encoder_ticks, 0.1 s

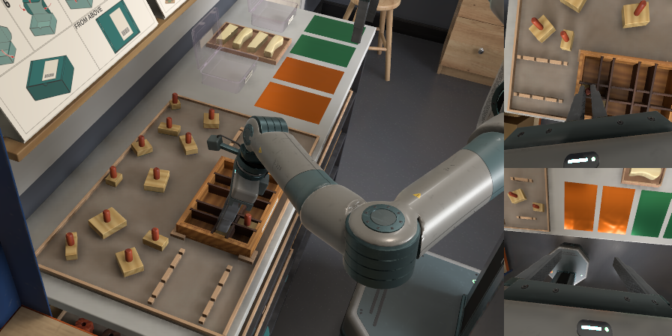R joints 106 45 -84 122 -72 98 -101, 482 -202 261, 0 0 -100, 0 -100 0, 128. L joints 87 70 -97 114 71 -76 67, 574 445 60, 24 9 -97, 34 -94 0, 13. Torso joints 639. Base. Camera 251 1202 953, 25 -70 -66, -91 -40 8
3249,2564,1087,3436,1231,3164,894,128,3039,2845,950,3345,2856,1187,2809,13,639,0,0,2048

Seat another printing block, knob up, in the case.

3249,2564,1087,3436,1231,3164,894,128,3038,2845,949,3345,2856,1188,2809,0,639,0,0,2048
